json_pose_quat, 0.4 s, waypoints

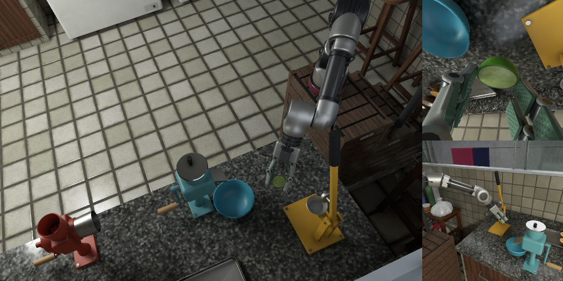R 814 389 212, 44 41 -80, -66 75 2, 50. Camera 1113 771 1220, -13 -53 -84, -92 38 -10
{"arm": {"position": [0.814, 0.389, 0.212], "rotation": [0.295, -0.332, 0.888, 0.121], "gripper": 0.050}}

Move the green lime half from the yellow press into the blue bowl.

{"arm": {"position": [0.861, 0.346, 0.180], "rotation": [0.310, -0.126, 0.942, 0.041], "gripper": 0.049}}
